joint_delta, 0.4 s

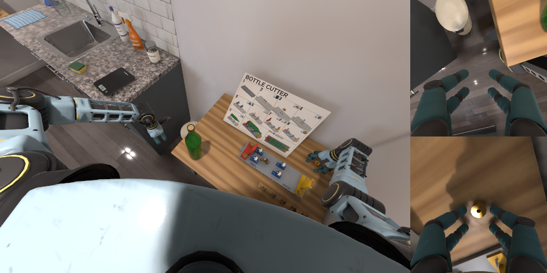R joints 25 24 22 43 11 -76 111, 435 -520 18, 0 0 -100, -81 -58 0, 38, tips 19 -27 131, 19 27 131, -19 27 131, -19 -27 131. L joints 70 64 -115 100 -111 50 -89, 384 326 72, 0 0 -100, -71 -71 0, 33, tips 19 25 131, 19 -25 131, -19 -25 131, -19 25 131. Torso joints 885. Base. Camera 115 13 744, 43 10 -90, 22 -98 0

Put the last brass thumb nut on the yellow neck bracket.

R501500500498500503499489t500506500i500495500m500494500r500505500 Li500500500m500500499r500500500 B500500500
